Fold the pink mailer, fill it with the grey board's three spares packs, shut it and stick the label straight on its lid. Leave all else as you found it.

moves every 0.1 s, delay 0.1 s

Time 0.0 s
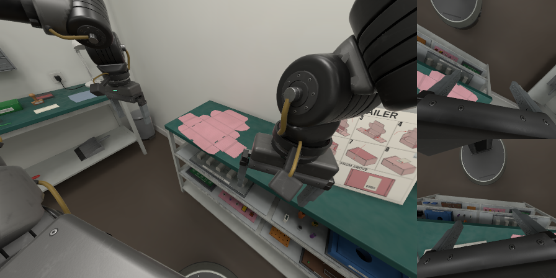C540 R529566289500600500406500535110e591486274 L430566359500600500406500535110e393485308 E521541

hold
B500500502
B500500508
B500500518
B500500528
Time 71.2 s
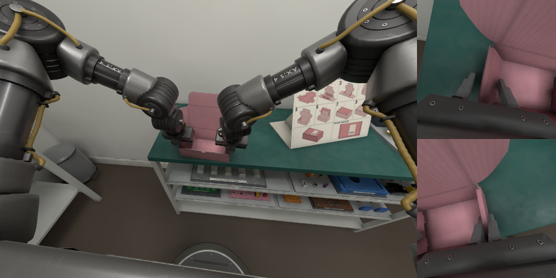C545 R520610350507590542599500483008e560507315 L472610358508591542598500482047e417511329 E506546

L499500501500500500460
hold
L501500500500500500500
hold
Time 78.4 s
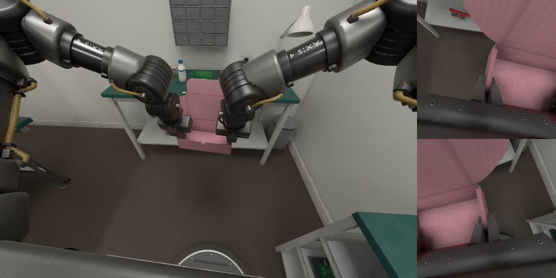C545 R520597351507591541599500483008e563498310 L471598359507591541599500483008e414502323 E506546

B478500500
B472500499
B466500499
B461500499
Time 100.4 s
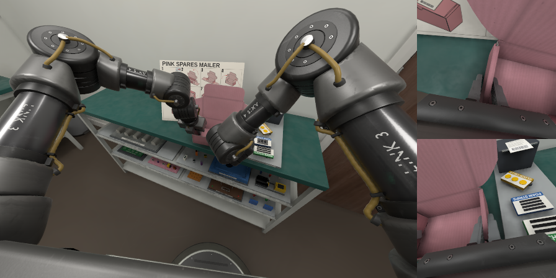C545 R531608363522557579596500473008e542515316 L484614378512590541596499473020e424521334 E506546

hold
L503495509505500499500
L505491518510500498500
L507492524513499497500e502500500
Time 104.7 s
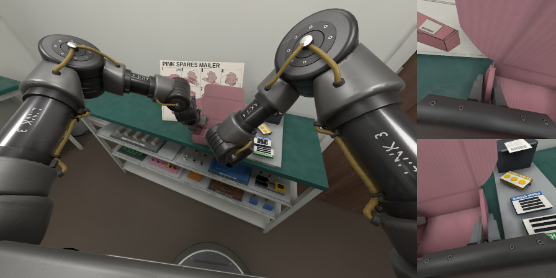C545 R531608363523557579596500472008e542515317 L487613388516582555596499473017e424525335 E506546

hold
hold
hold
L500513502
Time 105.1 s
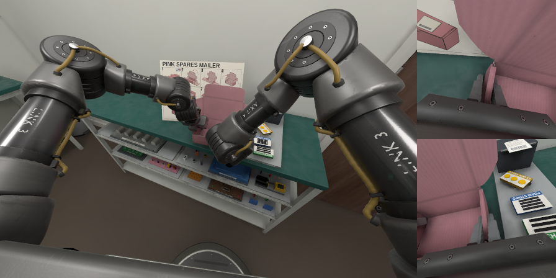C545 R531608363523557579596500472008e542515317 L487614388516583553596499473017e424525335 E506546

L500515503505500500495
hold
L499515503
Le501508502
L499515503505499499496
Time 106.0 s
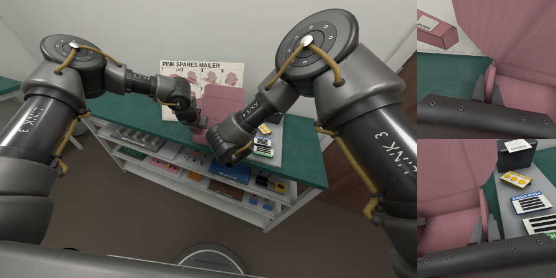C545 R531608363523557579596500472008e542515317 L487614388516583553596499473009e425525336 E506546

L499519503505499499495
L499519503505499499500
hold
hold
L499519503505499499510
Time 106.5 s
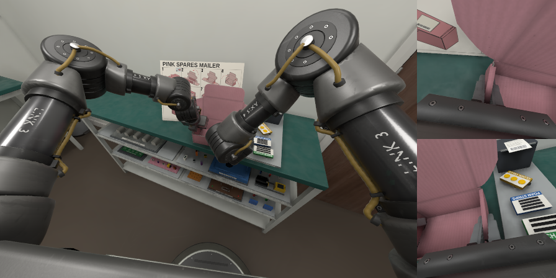C545 R531608363523558578596500471008e542515317 L487614388516584553596499473009e425525336 E506546

L499519503505499499507
L499519503
hold
hold
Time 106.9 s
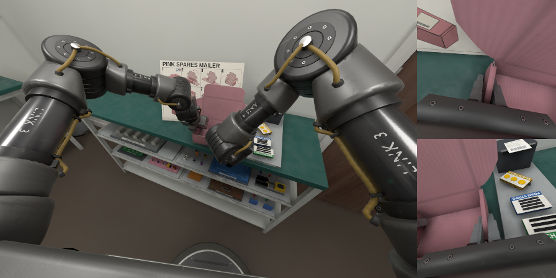C545 R531608363523557579596500472008e542515317 L487615388515584551596499473016e425525336 E506546

hold
L500518505508500499500
L500518505509500499500
L500519505510500498500
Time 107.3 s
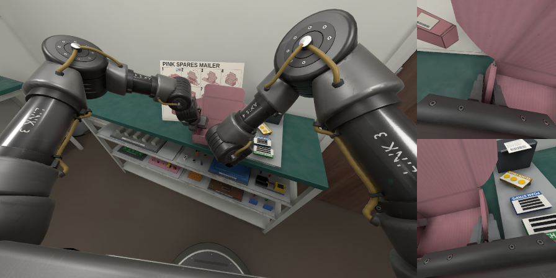C545 R531608363524557579596500471008e542515317 L487614388515584552596499473016e425525336 E506546

L500520505510500498500
L500521505510500498500
L500522505510500498500
hold
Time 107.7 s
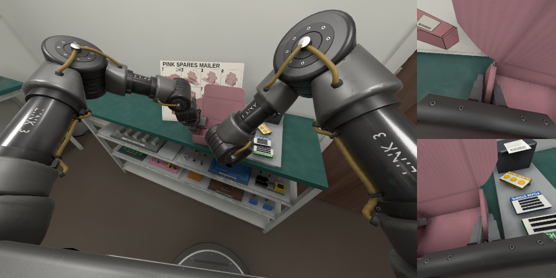C545 R531608364524557579596500471008e541515317 L487614389516583554596499473016e425526336 E506546

hold
L500523505
hold
hold
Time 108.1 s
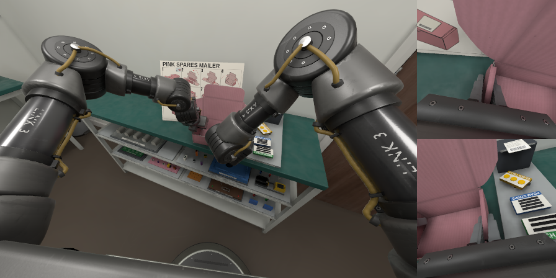C545 R531608364524557579596500471008e541515317 L487614389516582554596499473016e425526336 E506546

L500524505509500498500
L500525505
L500527505509500498500
L500528505509500498500
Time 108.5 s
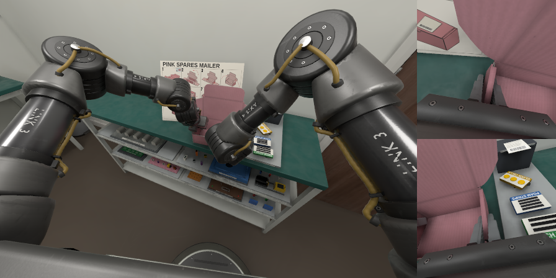C545 R531608364524557579596500471008e541515317 L487614389516582555596499474016e425526336 E506546

L500529505
L500531505509500498500
hold
hold
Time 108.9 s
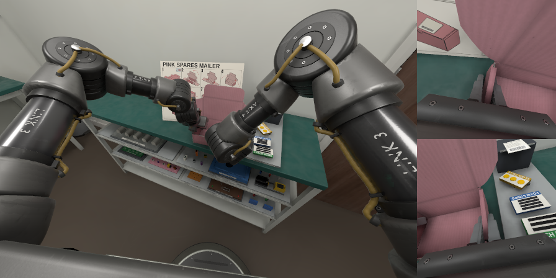C545 R531608364524557578596499471008e542515318 L486614390515581557597500474016e425526337 E506546

L501532504
hold
R500502503501498500510
R500502503501498500509
hold
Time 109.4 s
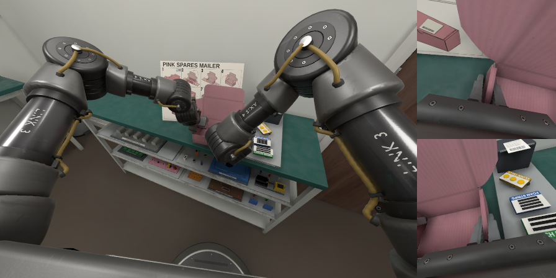C545 R531608364524557578596500471008e542515318 L486614390515581557597500474016e425526337 E506546

hold
R500503506498499501500
R501504508493500502500
R502504511487500503500
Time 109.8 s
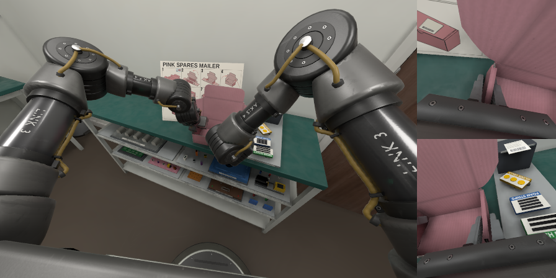C545 R531608364522557579596500472017e542515318 L486614390515581557597500474016e425526337 E506546

R502504513484500504500e545492503
R503504514484499505500e548500504
R504506518487499504500e540505504
R505508523490499503500
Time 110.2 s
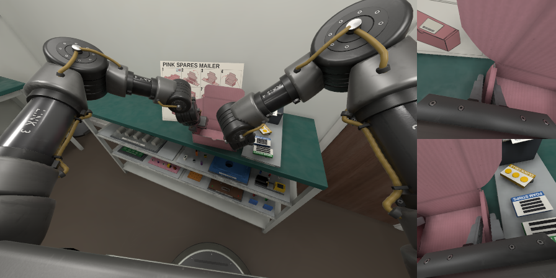C545 R532608367518573565596500473017e562513320 L486613390515581557597500475016e425526337 E506546

R505509526492500502500
R505509525494500501500
R504510518
R501513510e505512504
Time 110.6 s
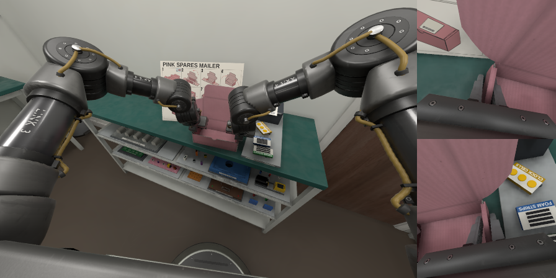C545 R534610374517579559596500473017e566516321 L486613390515581557597500475016e425526337 E506546

R500515506500500500500e505515505
R500515505501500500500e505516505 L501532503507502498500
R500517506
R501520506
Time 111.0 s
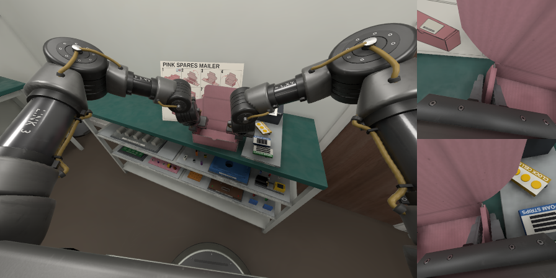C545 R535612376516579559596500473017e569520322 L486613390515581557597500475016e425526337 E506546

R501519506
hold
hold
hold
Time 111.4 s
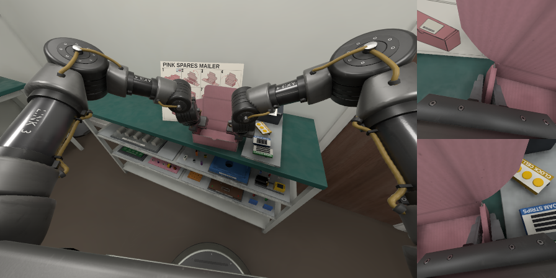C545 R534614376515581556596501473017e570521323 L486613390515581557597500475016e425527338 E506546

R502516507505500497483
hold
hold
R501516508505500497500
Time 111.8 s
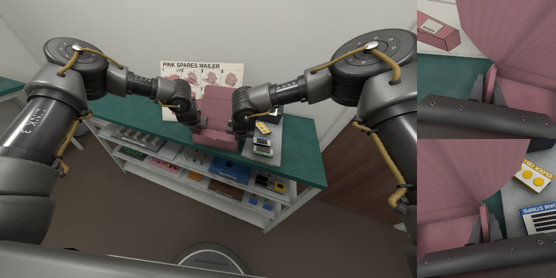C545 R535613376514582556596501473010e571521323 L486613390515581557597500475016e425526338 E506546

hold
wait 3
R501516508505500497510
R501516508505500497506
hold
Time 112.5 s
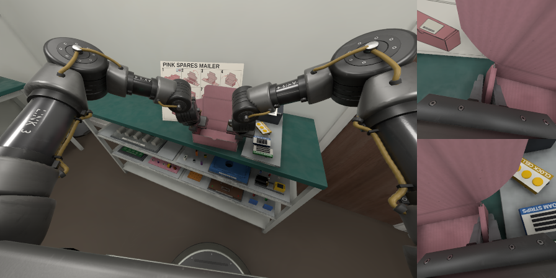C545 R535614376515582555596501473009e570521323 L486613390515581557597500475016e425526338 E506546

hold
R501517508506500497500
R501518508
R501520508506500497500
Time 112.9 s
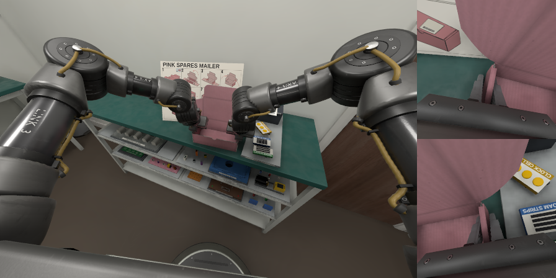C545 R534614376514582556596501473015e570521323 L486613390515581557597500475016e425527338 E506546

R501522508507500496500
R502523508
hold
hold
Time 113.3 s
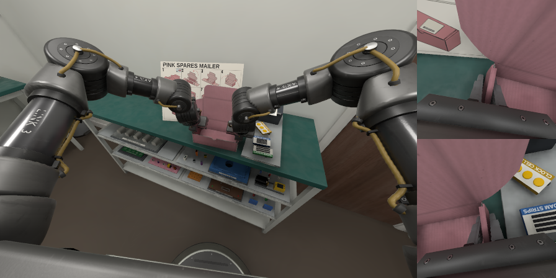C545 R534614376514581556596502474015e571522323 L486613391515580557597500475016e425527338 E506546

hold
R502524509
R503525509508501496500
R503526510509501495500
R503528510
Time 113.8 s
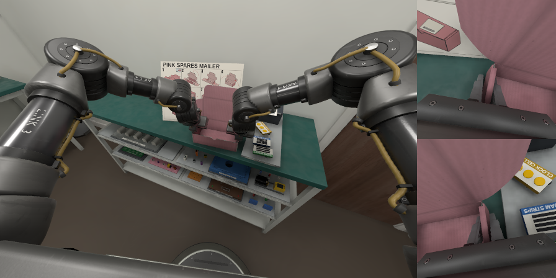C544 R534614376513582556597502474015e571522323 L486613391515580558597500475016e425527338 E506546

R503529511509501495500
R500506507499500500500 L500507507499500500500
hold
hold
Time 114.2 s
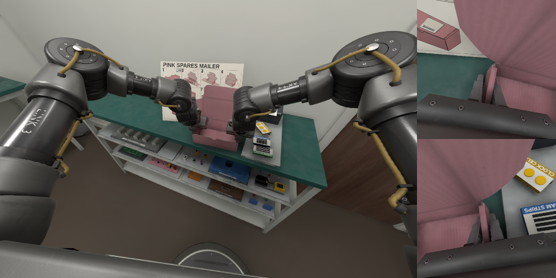C545 R534613375511586550597503475016e573521321 L486613389513585551597500475016e426525336 E506546

hold
hold
hold
hold
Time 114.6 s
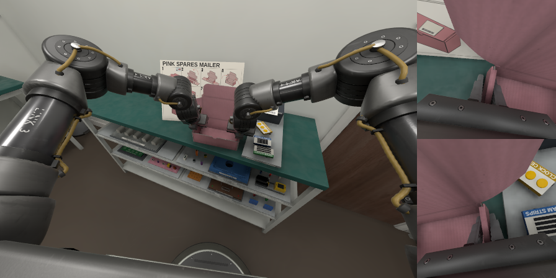C545 R534613375513583554597502474015e572521321 L486613390514582555597500475016e425525336 E506546

hold
hold
R500509503504500498500
R501512504505501497500
R501515504505501497500
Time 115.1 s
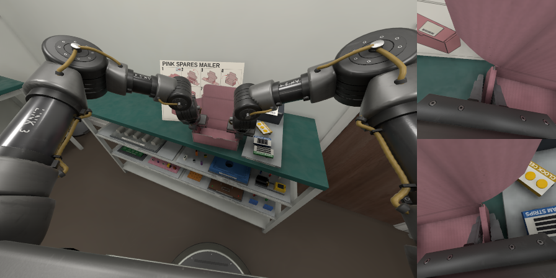C545 R534613376513583555597502474015e571521321 L486613390514582555597500475016e425526336 E506546

R501517505506501497500
R502519506507501496500
R502521507508501496500
R502522506
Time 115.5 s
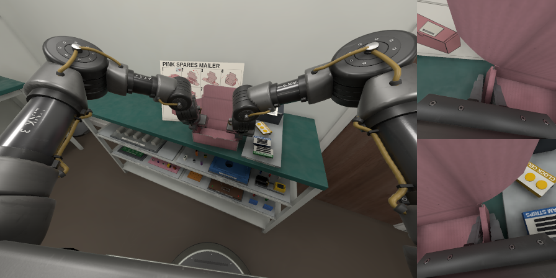C545 R534614377514582556597501474015e571522322 L486613391515582556597500475016e425526336 E506546

hold
hold
hold
R502521506509501495485
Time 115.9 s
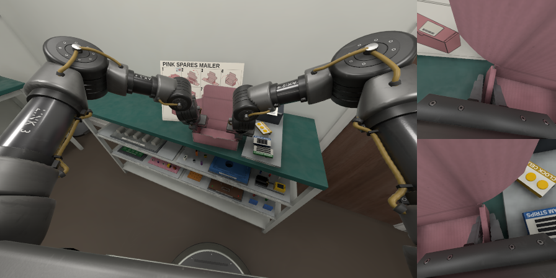C545 R534614377514582555597501474015e571522322 L486613391515582556597500475016e425526336 E506546

hold
hold
hold
hold
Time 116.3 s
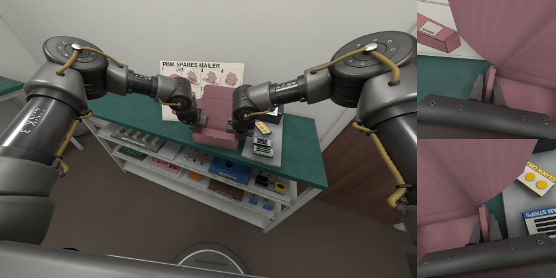C545 R535614377515582555596501473010e571522322 L486613391515582556597500475016e425526337 E506546

hold
R501520506509500496500
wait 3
R501520506509500496510
R500520506509500496507
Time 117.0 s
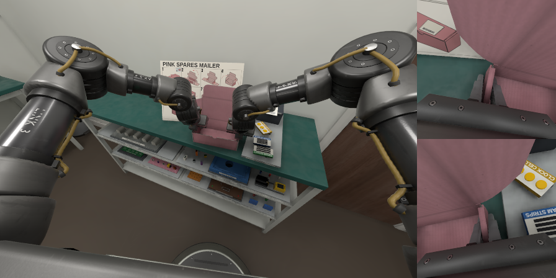C545 R535614377515582555596501473009e571522322 L486613390514582556597500475016e425526337 E506546

hold
hold
R501522506
R502524507510501495500
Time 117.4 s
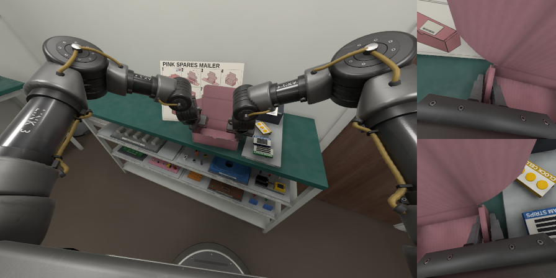C545 R534614377514582555597501474016e571522322 L486613390514582556597500475016e425526337 E506546

R502525507
hold
R500504504499500500500 L500504504499500500500
hold
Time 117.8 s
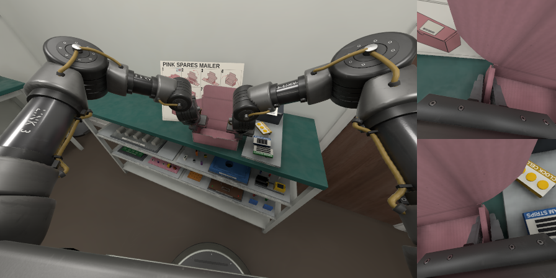C545 R534614377513583554597501475016e571522322 L486613390514582556597500475016e425526337 E506546

hold
hold
hold
hold
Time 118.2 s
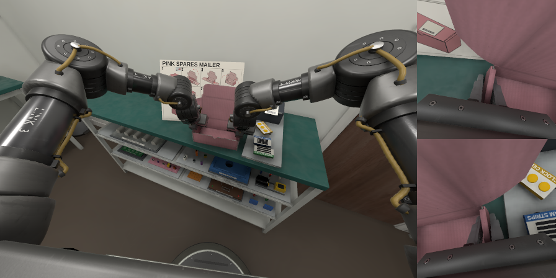C545 R535613377513584553597501475016e572521321 L486613390514583555597500476016e426525335 E506546

R500507501505500498500
R500509501506501497500
R500513501506501497500
R500516501506501497500
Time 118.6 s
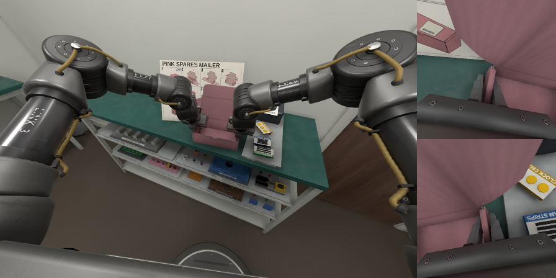C545 R535613377514582555597501474016e572522321 L486613390514582555597500475016e425525336 E506546

R500518502507501497500
R500520502508501496484
R500521502
R501521502
